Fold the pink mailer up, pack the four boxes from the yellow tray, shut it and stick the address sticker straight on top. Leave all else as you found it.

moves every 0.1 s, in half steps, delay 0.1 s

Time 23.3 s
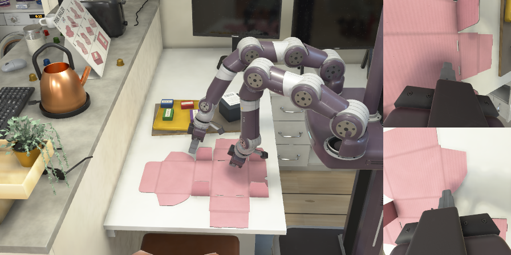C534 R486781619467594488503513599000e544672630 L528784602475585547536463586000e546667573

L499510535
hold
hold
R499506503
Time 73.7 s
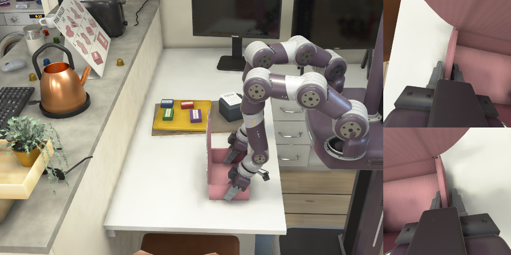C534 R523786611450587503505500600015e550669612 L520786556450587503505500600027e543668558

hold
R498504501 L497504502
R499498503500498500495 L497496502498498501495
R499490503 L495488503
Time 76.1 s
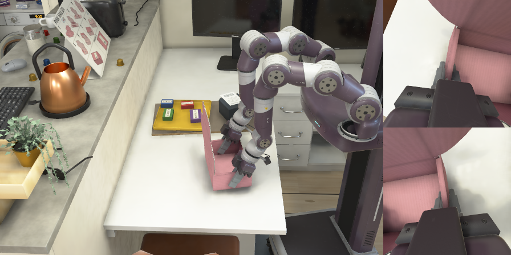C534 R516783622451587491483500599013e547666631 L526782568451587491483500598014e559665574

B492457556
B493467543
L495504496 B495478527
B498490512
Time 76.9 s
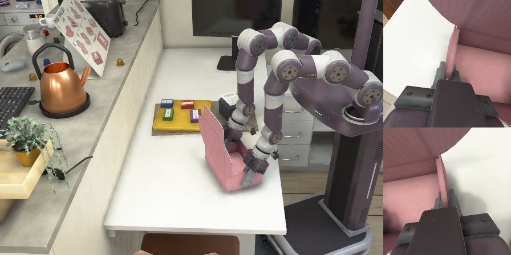C534 R516783619453587483465500594013e545666634 L536783568454587483464500593014e568665581

hold
hold
hold
R500514500 L497514502500500500500
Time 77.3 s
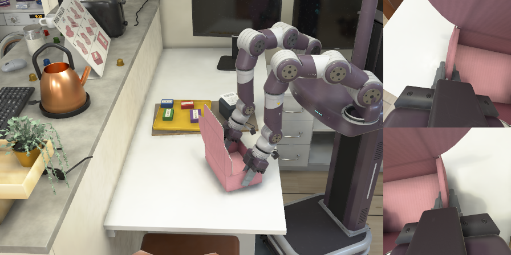C534 R516783620453587482465500594013e545666635 L536782569454587482465500593014e568665581

R501524502 L498524504500498500500
R501524502 L496524505
R500518500 L495518503
L496510500
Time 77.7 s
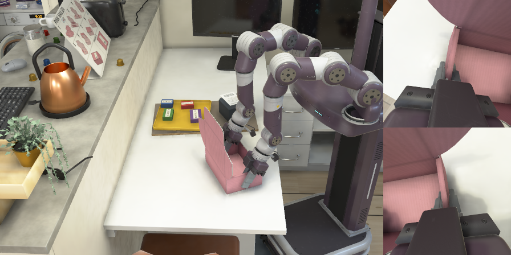C534 R516786620453587483465500594013e544669634 L536786569454587483465500594014e567668581

R502510499500498500522 L497510502500498500522
hold
hold
hold
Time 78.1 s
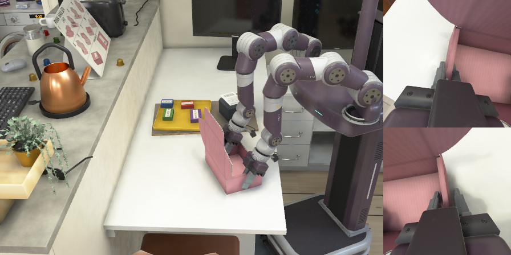C534 R517786620453587483464499593035e544670634 L536786569454587482465500594014e567668582

L496508500
L497504499
R497502499 L497498499
R497476499 L497470499
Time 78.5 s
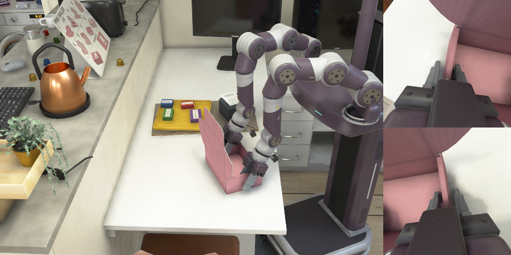C534 R517786620454587483464500593035e544669634 L536787569454587482464500593036e566669582

R496442500498500501500 L497436499
R493408508497504499500 L497408499499504498500
R490398522497510495540 L496398498497514495505
R475424558492528486540 L495406491489536485500
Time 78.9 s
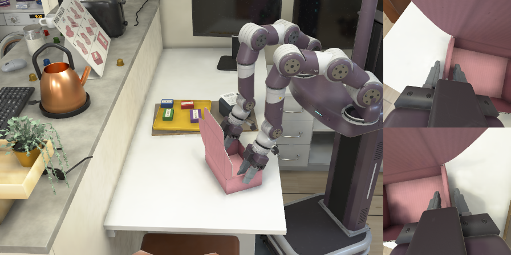C534 R516775621453587482465500594035e547658637 L536774569454587483465500594036e571657582

R460462596488546479533 L491418484483558478500
R451490617486554476500 L484434484481574471500
R450500623487558477500 L483442487482578469500
R451504624490562478500 L492450477480578468500
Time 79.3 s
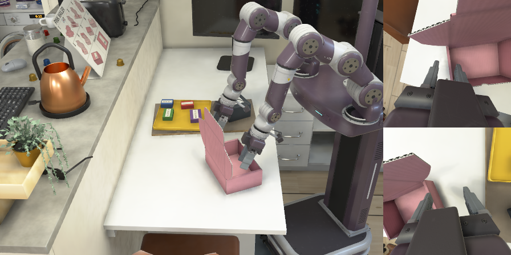C534 R510763638461591488493510599077e547646653 L535756566461591491503511599041e581641578

R454506622493562479500 L497452474477576472500
R462506604493550483500 L497462483482566476500
R470506586494538490500e486490545 L495470487486550480500e517488493
R473506578495534491500e490490540 L496476489488542484500e517488490
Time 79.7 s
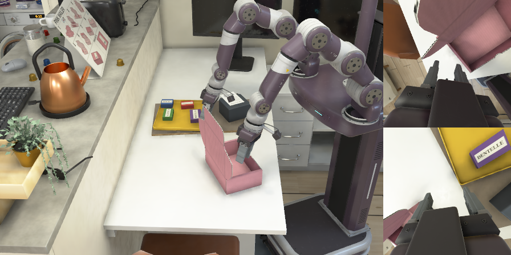C534 R501763661471596497535513593077e542647668 L535746561476597494556518581041e586636575

R474508577497536490500e496498534 L492476486491544484500e515488489
R471508595498546488500e499504542 L482470480495558482500e508494482
R459502618499558487500e496508553 L468466472498566480500e497504479
R452502626502562487500 L453480474499544487500e485518478
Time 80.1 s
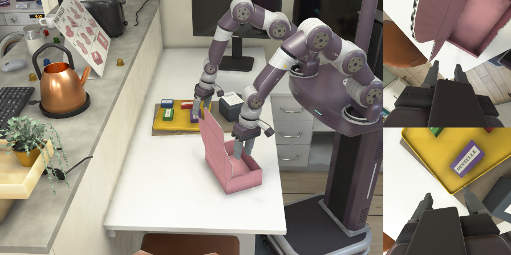C534 R496763677478598501561513579077e538649677 L533739557486599495583514554041e586636574

R451502629503564489500 L446498478499518494500e481524483
R450502627506564490500 L463506487e491512489
R452506626508562491500 L484504495500500500500e505496493
R457522614509558492500 Le514488492
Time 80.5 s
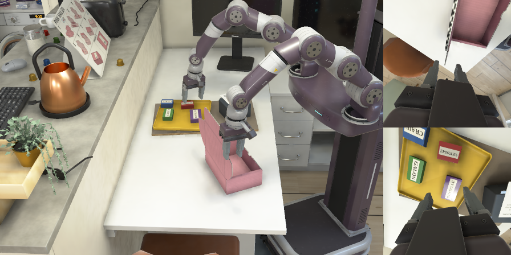C534 R486763703490599509590505543077e535658690 L525737552492600497593508536041e581642571

R463540597509548495500
R474554559508528498500
R484556525505512502500
R490538506 L497504499
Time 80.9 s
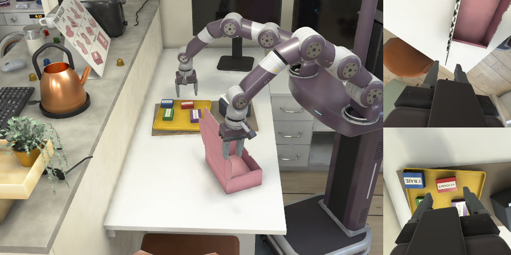C534 R480769722499599515599499511077e531675698 L525737553492600497593509536041e581642571

R493516504503500501500
hold
hold
hold
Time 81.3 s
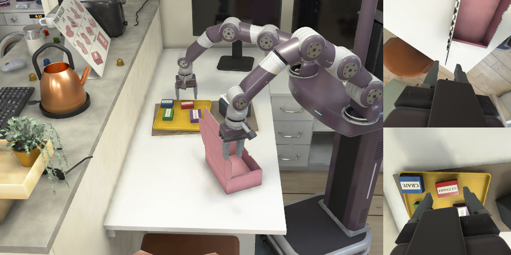C534 R479774722498599517600500510077e530678698 L525737552492600497593509537041e581642571

R494504501
L494502501
hold
hold
R495510503
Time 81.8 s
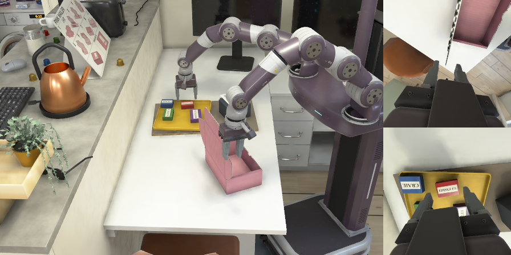C534 R479773722498598517600500510077e530678698 L525737552492600497593509537041e581642571

R495530507
R494550510
R495558507
R494552506500502500460
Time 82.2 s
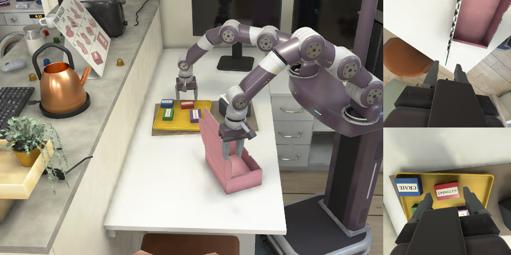C534 R479778723498599517600500510077e529682699 L525737552492600497593509537041e581642571

R495534503500502500460
R493514504500500500460
R495510503500500500490
R495504503500500500490
